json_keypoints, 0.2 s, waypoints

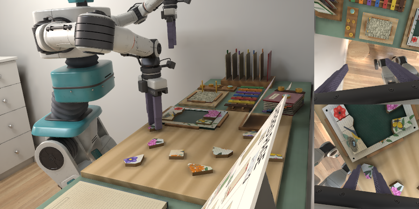R 345 -171 837, 0 0 -100, 59 -81 -1, 40. L 370 328 1054, 0 0 -100, 0 -100 0, 128. Base. Camera 518 -1116 1203, -16 94 -30, 99 15 -7
{"right": {"points": [345.5, -171.8, 957.0, 327.3, -147.1, 837.2, 362.6, -195.7, 836.8]}, "left": {"points": [369.9, 328.5, 1173.9, 370.0, 254.4, 1053.9, 370.0, 402.4, 1053.9]}, "base": [0.0, 0.0, 0.000]}

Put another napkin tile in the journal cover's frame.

{"right": {"points": [349.0, -165.6, 972.0, 334.6, -145.4, 852.0, 363.8, -186.1, 852.1]}, "left": {"points": [369.3, 329.5, 1174.1, 369.4, 255.4, 1054.1, 369.3, 403.4, 1054.0]}}
